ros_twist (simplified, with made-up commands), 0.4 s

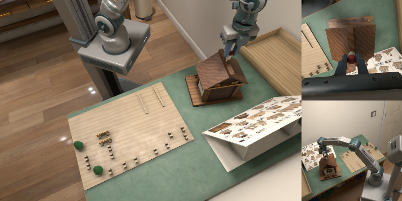R 636 -44 286, 0 -1 -100, 85 52 0, 22. Base. Camera 583 -628 841, -24 43 -87, 92 39 -6

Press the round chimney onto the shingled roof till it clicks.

twist: {linear: {x: -0.001, y: -0.001, z: -0.040}, angular: {x: 0.00, y: 0.00, z: -0.02}}
gripper: {position: 0.000}
cmd_vel: {linear: {x: 0.000, y: 0.000}, angular: {z: 0.000}}
